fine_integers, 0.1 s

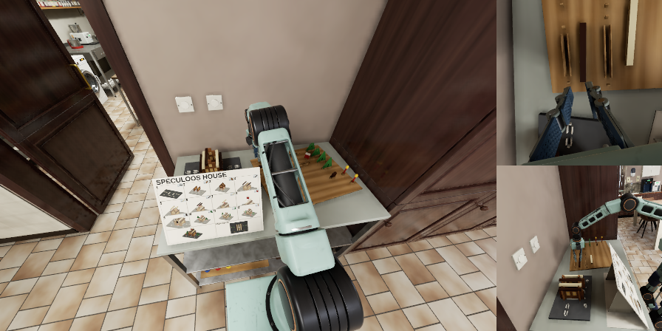R 713 -50 105, 10 -14 -98, -94 -34 -4, 27. Base. Camera 1 122 744, 71 -11 -70, -16 -99 0
71292,-5029,10529,25139,-17614,2506,2715,0,0,0

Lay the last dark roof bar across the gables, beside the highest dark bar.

71317,-8835,9210,23688,-19401,2544,2715,0,16,0
